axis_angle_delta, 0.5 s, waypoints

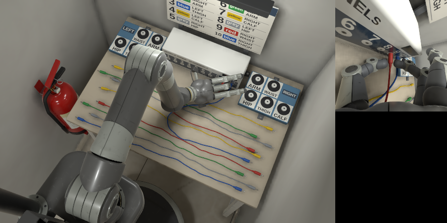R 733 -90 44, 76 -46 -46, 7 -65 76, 12, tips 0 -20 156, 30 99 174, 0 16 159, -30 105 172. Base. Camera 61 -271 1470, 29 21 -93, 52 -85 -3

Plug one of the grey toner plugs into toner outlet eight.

position: -1.9 -0.3 3.6; rotation: 0.69 -0.03 -0.72 6.6; gripper: 1.4; thumb: 0.0 0.1 0.0; index: 0.0 1.6 -1.0; middle: 0.0 0.2 0.1; ring: 0.0 0.9 -0.5
base: 0.0 0.0 0.0
